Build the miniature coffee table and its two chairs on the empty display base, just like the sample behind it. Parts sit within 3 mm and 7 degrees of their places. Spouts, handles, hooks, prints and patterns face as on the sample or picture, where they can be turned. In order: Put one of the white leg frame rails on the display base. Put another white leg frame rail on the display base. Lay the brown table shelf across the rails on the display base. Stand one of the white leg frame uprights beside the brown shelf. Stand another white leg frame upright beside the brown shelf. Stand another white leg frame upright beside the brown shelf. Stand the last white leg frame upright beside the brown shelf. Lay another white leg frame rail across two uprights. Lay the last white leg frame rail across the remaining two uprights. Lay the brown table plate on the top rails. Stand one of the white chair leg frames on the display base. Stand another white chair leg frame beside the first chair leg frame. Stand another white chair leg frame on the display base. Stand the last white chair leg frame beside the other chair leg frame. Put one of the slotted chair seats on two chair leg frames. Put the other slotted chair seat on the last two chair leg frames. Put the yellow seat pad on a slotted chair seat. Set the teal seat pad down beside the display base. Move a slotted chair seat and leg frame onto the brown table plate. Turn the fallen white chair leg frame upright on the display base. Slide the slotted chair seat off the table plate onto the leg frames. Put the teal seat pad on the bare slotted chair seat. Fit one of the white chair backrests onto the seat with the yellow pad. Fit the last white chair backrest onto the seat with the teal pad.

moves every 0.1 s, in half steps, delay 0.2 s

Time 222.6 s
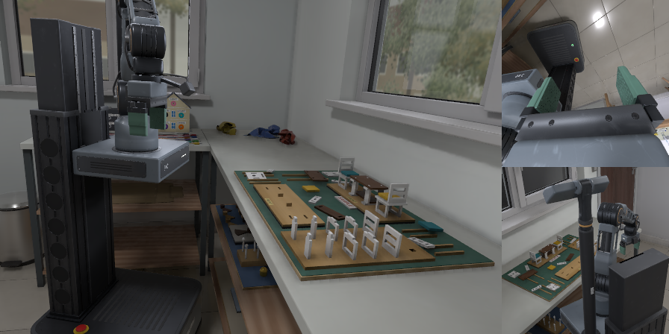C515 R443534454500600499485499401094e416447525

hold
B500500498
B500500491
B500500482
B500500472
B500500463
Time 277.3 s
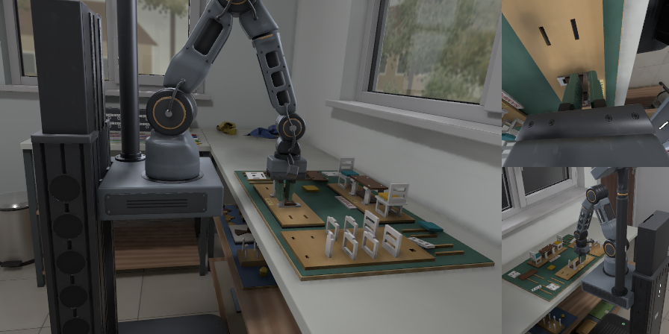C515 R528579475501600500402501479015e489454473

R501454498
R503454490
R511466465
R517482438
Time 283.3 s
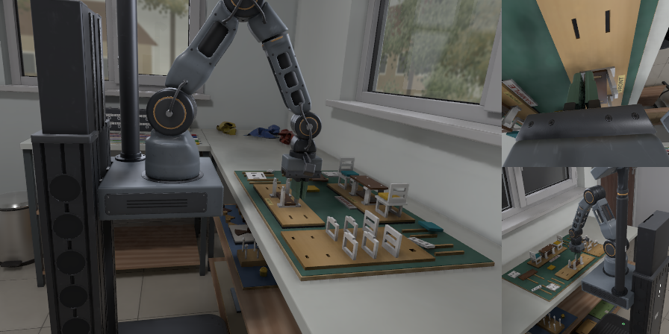C515 R538578477501600500402501479005e494456474

R500516500
hold
hold
R498508499498500499510
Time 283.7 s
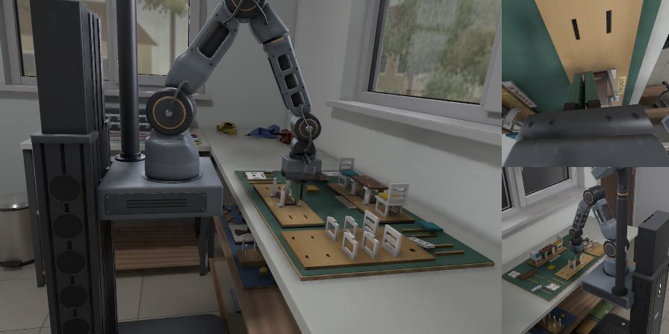C515 R538579477501600500402501479005e495457474

R498502499
R500500500
hold
hold
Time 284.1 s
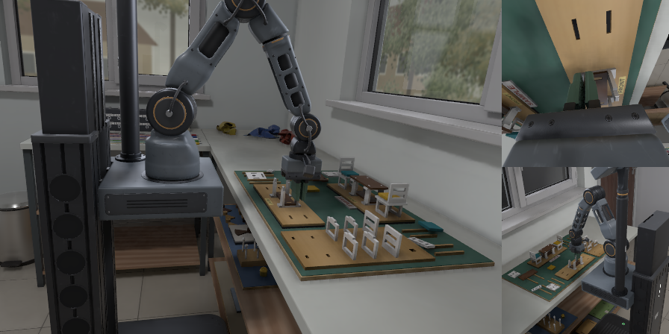C515 R538579477501600500402501479009e494456474

hold
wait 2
R500484500
R500466500500500500519
R498446499
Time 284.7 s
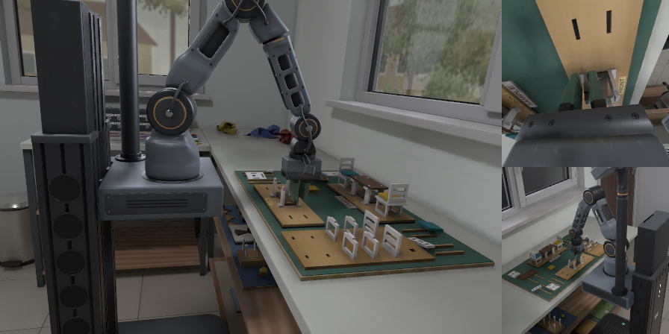C515 R538579477501600500402501479015e494456474

R502440497
R520456486
R541480473
R564496456497500501500
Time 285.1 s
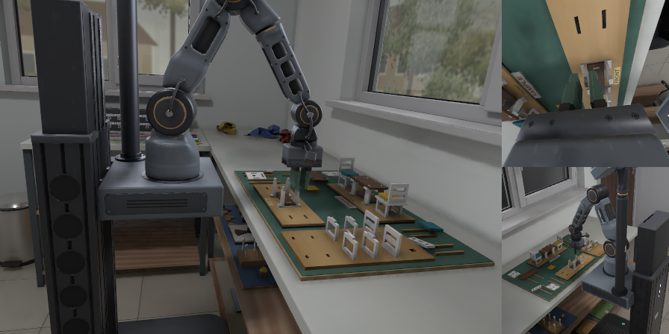C515 R539567476501600500402501479024e485452473

R580502444497498501500
R586506439496498500500
R586508439497498498500
R587508441497498498500
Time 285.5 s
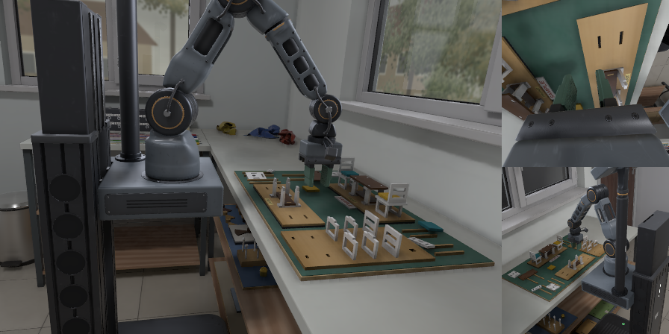C515 R551566468501600499402501478034e492455471

R588508440497496498500
R588510440
R586512439497498498500
R588514440495498497500
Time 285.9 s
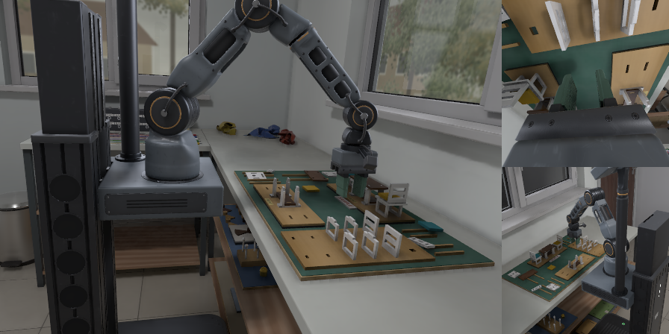C515 R569568455501600496403500476034e504464465

R587516441494498499500
R587520441496498500500
R584524442497498498500
R573528449497498498500
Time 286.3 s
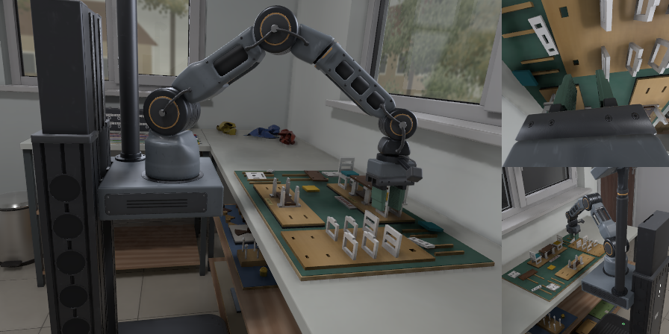C515 R587570442502600493403500475034e515477459

R557532461
R535532479
R514530492
R503518499
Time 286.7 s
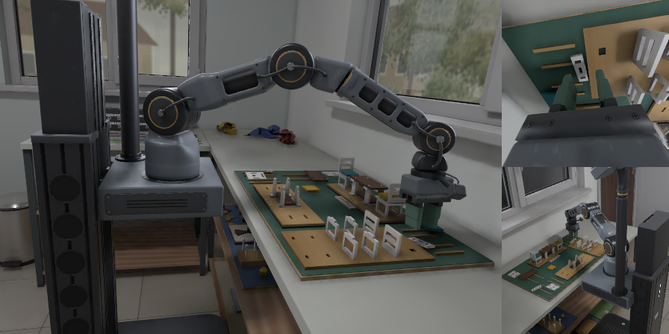C515 R602576431502600491403500474034e525496454

hold
hold
hold
R500508504501498503500
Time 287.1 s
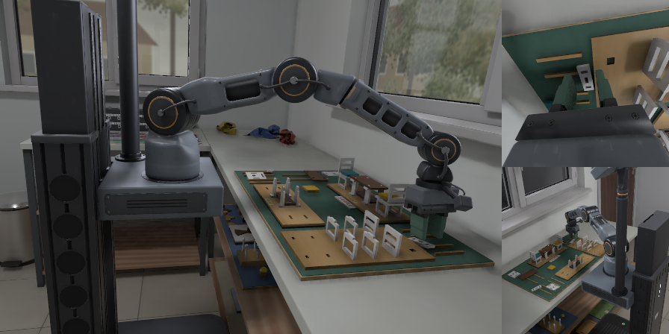C515 R604580430503600491403500474034e526500454

R499518506
R498524503501500503500
R499520502502500501466
R500514500
R500508500500500500500
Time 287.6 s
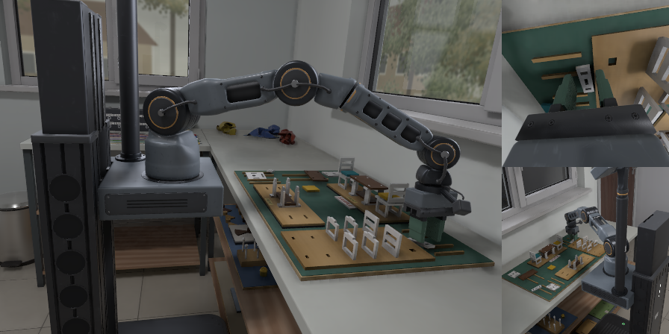C515 R604583431501600492404499473034e527503454

hold
R500502500
hold
hold
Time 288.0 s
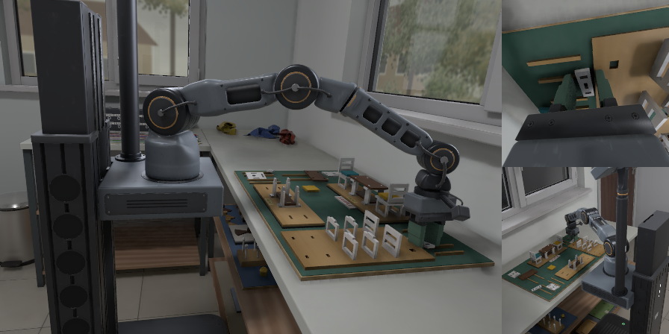C515 R604585431501600492404499473034e527504454

hold
hold
hold
hold
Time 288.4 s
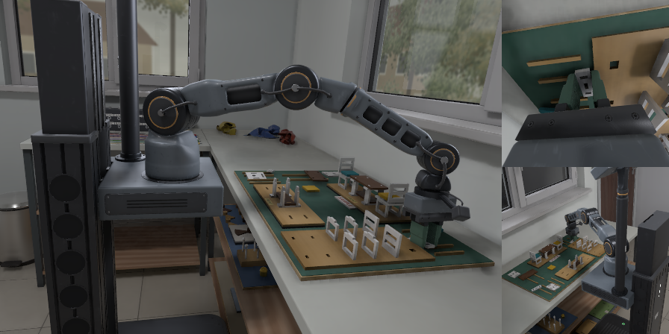C515 R604585431501600492404499473020e527504454

R500484500
R496466502500498500500
R484450512499488502500
R468446523501476503500
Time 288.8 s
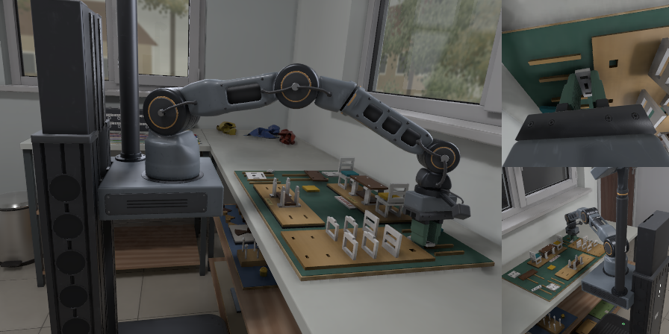C515 R604583431501600492404499473020e527504454

R455452530501468505500
R448462535501464505500
R446472538501462505500
R443478539503462506500
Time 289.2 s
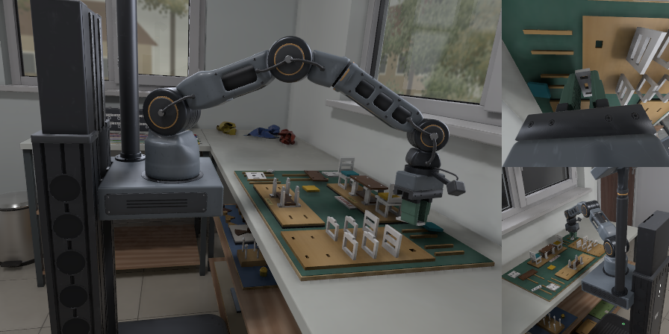C515 R597573436500600492410497456020e523490456

R443482539503464506500
R443484539501464505500
R441488538501464505500
R440490540503464506500
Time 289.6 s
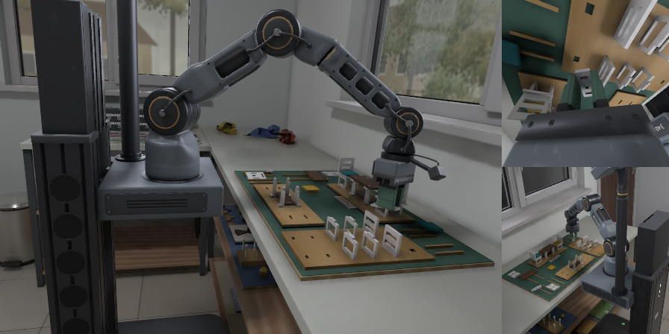C515 R585568444498600493426494433020e515477460

R442492541504464505500
R442492541504462505500
R440494540503462506500
R440494540503464506500
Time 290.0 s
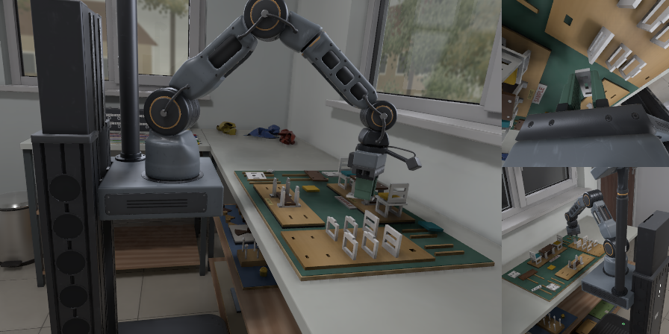C515 R572566453497600494447493415020e508467464

R440496540504464505500
R442496541504464505500
R442498541504464505500
R442500541504464505500
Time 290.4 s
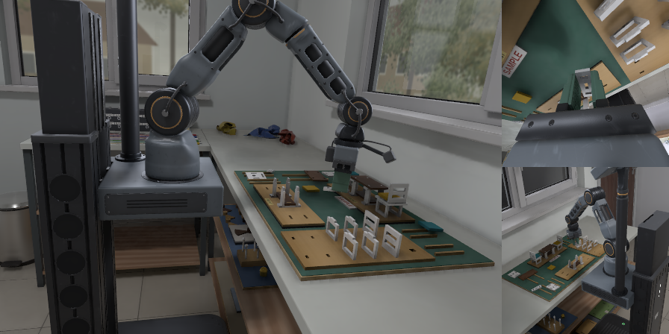C515 R560565462494600495473494404020e500460468

R440502540504464505500
R440502540505464503500
R440504540505464503500
R443506539504466505500
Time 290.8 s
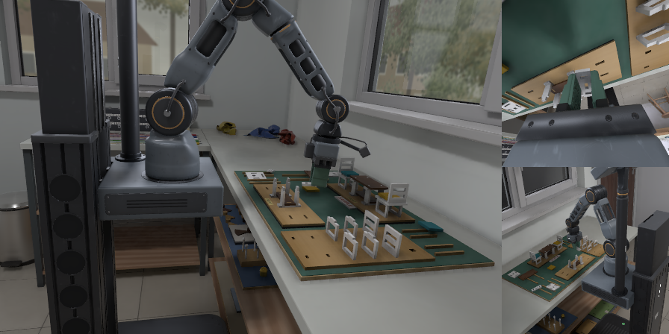C515 R547566470492600496499496400020e493456471

R454510531502476504500
R467512522502488501500
R481508512502496501500
hold
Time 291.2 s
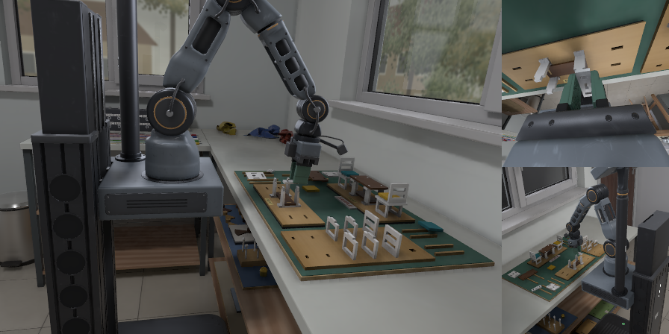C515 R536567478491600497520499402020e487453474

hold
hold
R500508500
R500516500498500499500
R500516500
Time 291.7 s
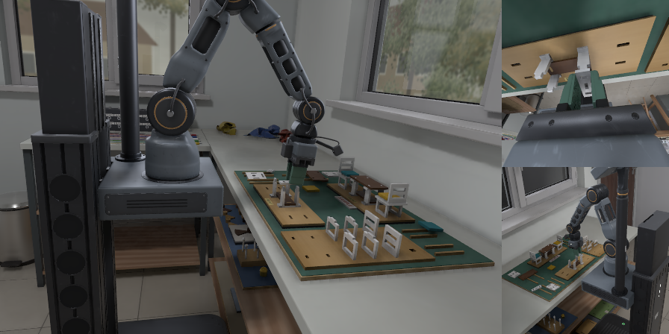C515 R535568479491600497521499402020e487452475

R500510500
R500510500
R498514499
R498514499
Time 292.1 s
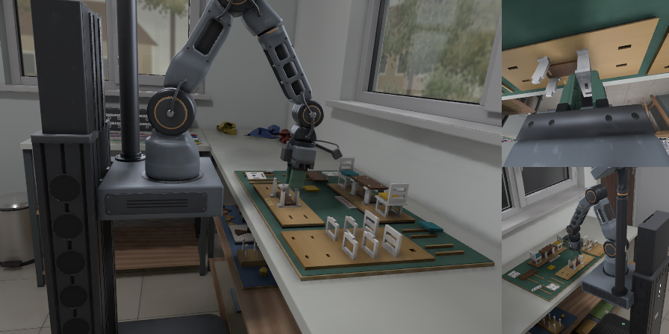C515 R535570479491600497521499402020e489453475

hold
hold
hold
hold
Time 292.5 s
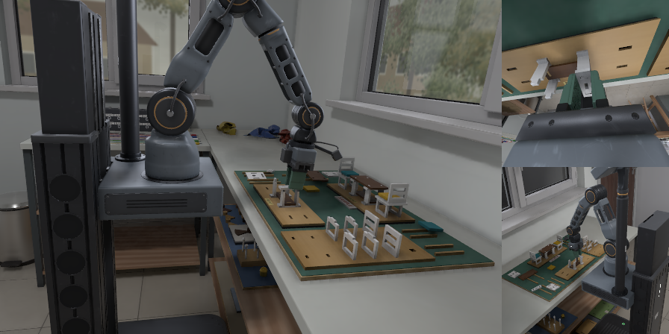C515 R535572479491600497521499402020e489454475

hold
R494510499
R490516497501500503500
R489516499
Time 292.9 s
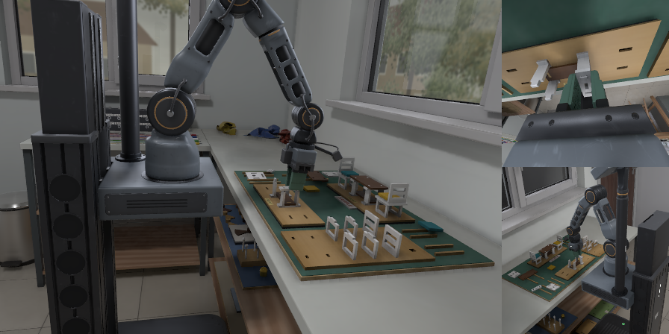C515 R535572479492600497521499402020e490454475

R489516499
hold
hold
R488516498500500504500
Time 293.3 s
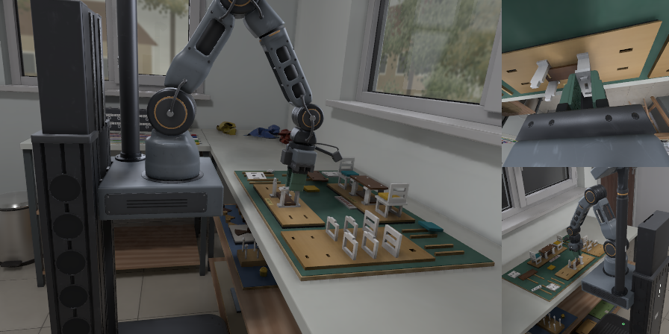C515 R535573479492600497521499402020e490454475

R486518497
R486518497
hold
hold
R486520497497500505500
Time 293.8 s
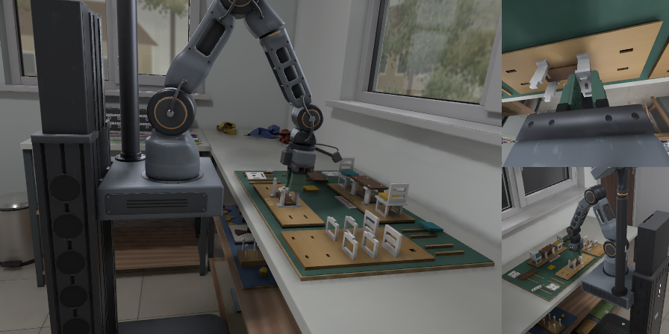C515 R535573479492600497521499402020e490454475

R485522498496500507500
hold
hold
R494510499501500503500
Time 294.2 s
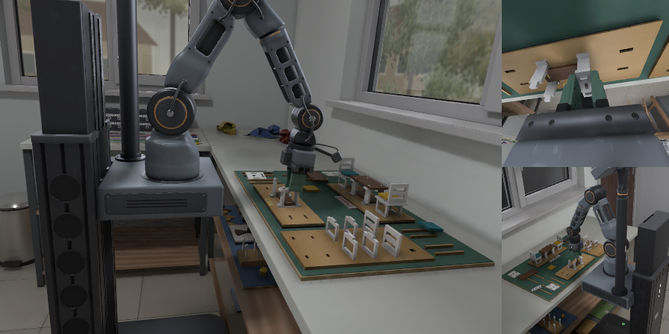C515 R535573479491600496521498402020e491454476

R498502499502500501511
R500500500
hold
R498500499500500500500
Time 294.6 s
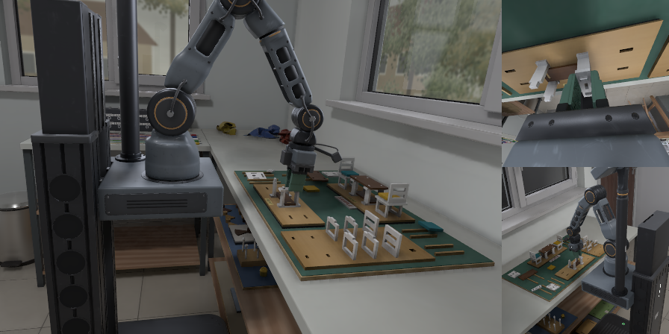C515 R535573479492600497521499402020e490454476

hold
hold
hold
hold
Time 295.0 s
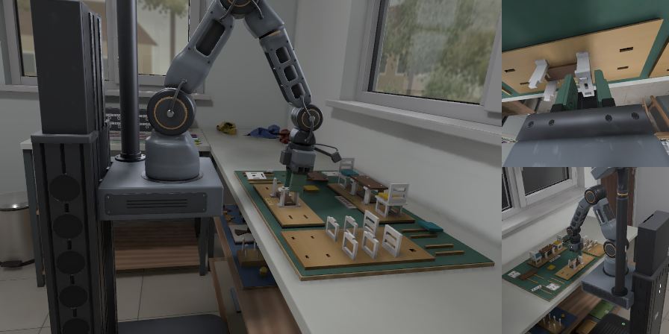C515 R535573479491600497521499402031e490454475

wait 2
R502484501
R501470503500500500504
R498468515500498500500
R496478535500494500500
R494488563499484502500
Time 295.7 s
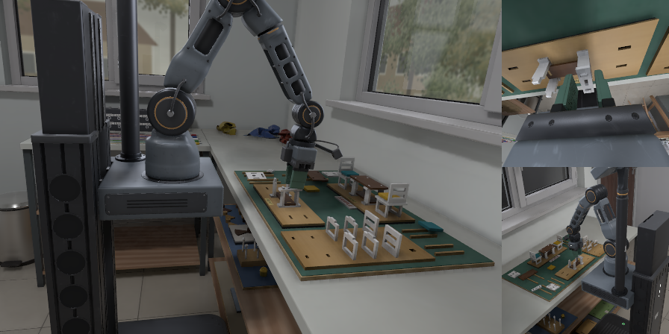C515 R535570479491600497521499402031e488453475

R492496587497472501500
R492502599497466501500
R491506601497464501500
R491508601497464501500
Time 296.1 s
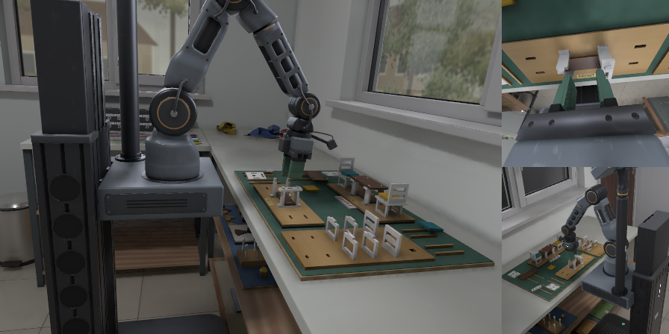C515 R534566491492600495533498405035e485452480

R490508602499462502500
R492508603499462502500
R492508603498462503500
R490510602496464502500
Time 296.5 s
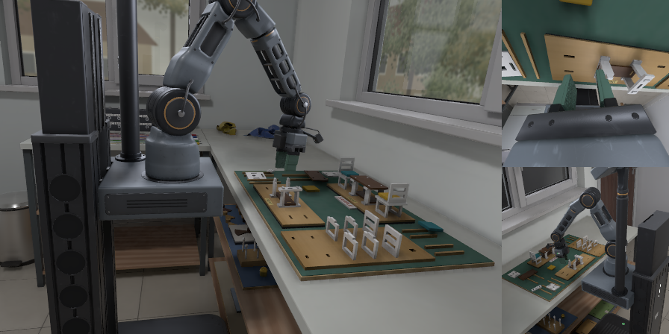C515 R532568513493599490556496418035e486455490

R491510601498464503500
R491512601497464505500
R493514602497464505500
R491516601497462505500
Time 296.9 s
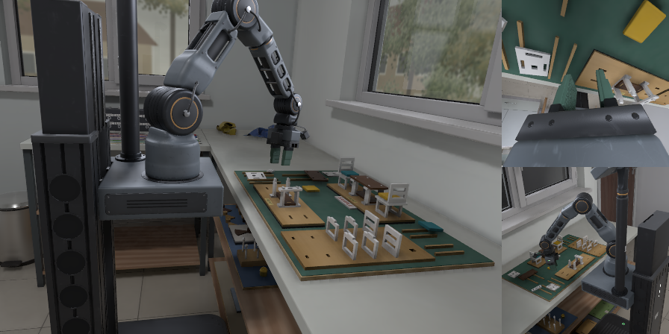C515 R530569535494599486577495436035e488460502

R492518599497462505500
R491522596497466505500
R492528590497470505500
R495528566499480502500
